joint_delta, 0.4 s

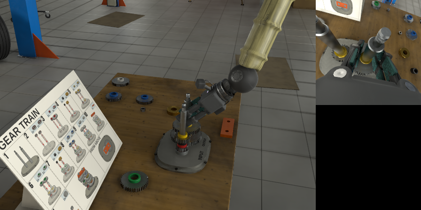R joints 147 0 20 122 -116 -36 -40, 754 -115 109, 68 -22 -69, -32 -95 -1, 33. Torso joints 511. Base. Camera 885 859 688, -3 -88 -48, -100 3 1

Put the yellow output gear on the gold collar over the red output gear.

R498500500500497499502517 B500500500
